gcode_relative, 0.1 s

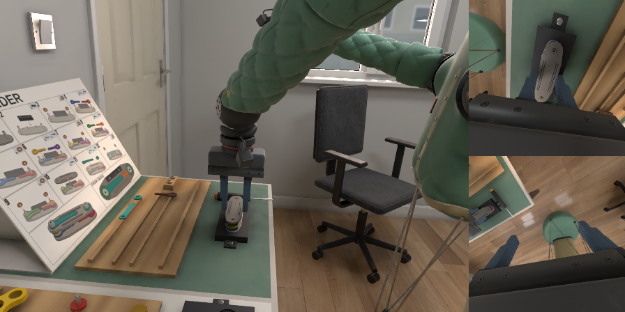R 537 84 1114, 0 0 -100, 0 -100 0, 110. L 565 385 862, 0 0 -100, 96 27 0, 33. Base. Camera 359 993 1190, 31 -89 -32, -94 -34 4

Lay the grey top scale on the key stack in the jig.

T2 G91 G1 X0.1 Y-0.1 Z-0.7 A0.4 B0.0 C0.0 S42.9
